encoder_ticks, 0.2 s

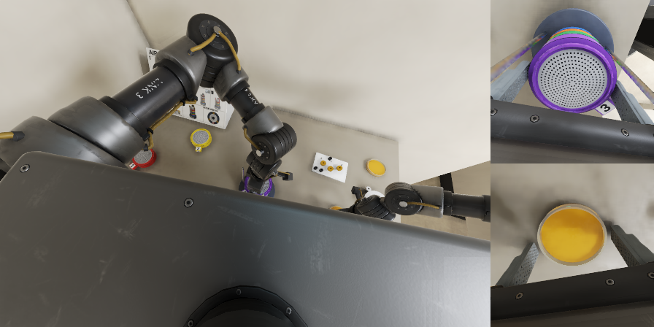R joints 60 60 -122 120 -40 -39 -61, 253 -371 17, 0 0 -100, 29 -96 0, 102. L joints 86 -12 -120 117 -65 -16 -66, 293 -2 140, 0 0 -100, -97 23 0, 110. Torso joints 879. Base. Camera 108 11 751, 39 8 -92, 20 -98 0
2733,2727,654,3410,1594,1606,1354,102,3029,1911,683,3381,1303,1863,1294,110,879,0,0,2048

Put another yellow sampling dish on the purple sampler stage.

2733,2727,654,3410,1593,1607,1355,84,3029,1911,683,3381,1303,1863,1293,110,879,0,0,2048
